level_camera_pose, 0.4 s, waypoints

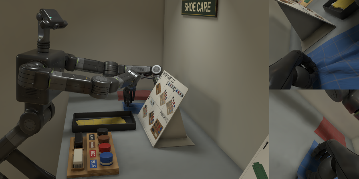R -45 575 1847, -1 100 3, -18 -3 98, 39, tips 15 20 124, 21 74 126, 4 74 125, -13 75 122, -28 76 110. L 148 586 1835, 0 100 -2, -18 2 98, 0, tips 15 -45 121, 20 -59 125, 4 -57 124, -13 -56 122, -28 -58 109. Base. Camera 602, 0 25 97, 100 0 0
R489644712499600503482497598039t500500500i500500500m500500500r500500500l500500500 L537647709500600498482502598000t500500500i500500500m500500500r500500500l500500500 B500500500

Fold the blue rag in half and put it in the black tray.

R489644712499600503482497598051t500495500i500505500m501506500r500505500l500505500 L537646709500600498482502598000t503482491i500515495m500506498r500502500l500502500
